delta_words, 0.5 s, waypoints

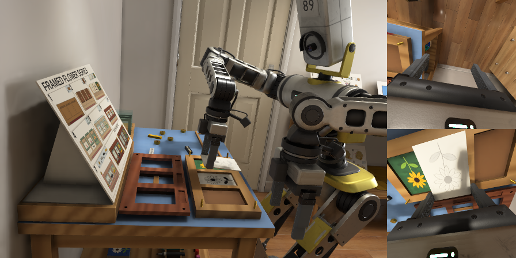R 74 320 788, -10 100 -1, 12 1 -99, 84. L 212 301 487, 0 100 0, 10 0 -100, 98. Base. Camera 403, 3 28 96, 99 -10 0

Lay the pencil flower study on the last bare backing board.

R right 7 down 13 near 103 tipnear 1 cw 1 tipleft 2 close 6 L right 0 tipaway 0 B500500500
